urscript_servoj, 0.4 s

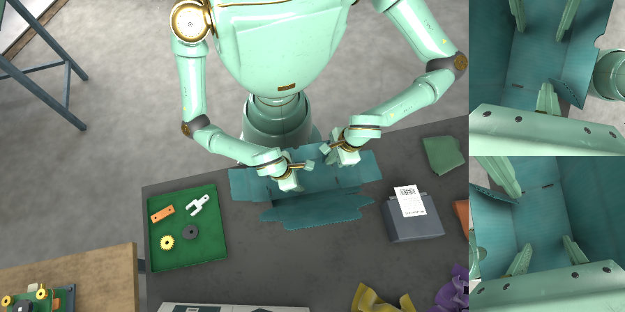R joints 36 17 -42 101 84 -109 -4, 442 -34 18, 2 43 -90, 100 -4 0, 62. L joints 61 35 -75 110 93 -94 6, 412 76 35, -1 -27 -96, -100 4 0, 0. Torso joints 295. Base. Camera 737 -169 941, -42 -5 -91, 18 97 -14
servoj([0.6360, 0.3023, -0.7336, 1.7652, 1.4620, -1.8994, -0.0658]) # right
rq_move(112) # right
servoj([1.0721, 0.6084, -1.3060, 1.9279, 1.6278, -1.6361, 0.1082]) # left
rq_move(255) # left
set_torso([0.295])
set_base([0.000, 0.000, 0.0000])

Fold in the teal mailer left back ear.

servoj([0.6238, 0.2943, -0.7390, 1.7349, 1.4370, -1.8847, -0.0900]) # right
rq_move(117) # right
servoj([1.0041, 0.7656, -1.1854, 1.8969, 1.6930, -1.4862, -0.1871]) # left
set_torso([0.294])
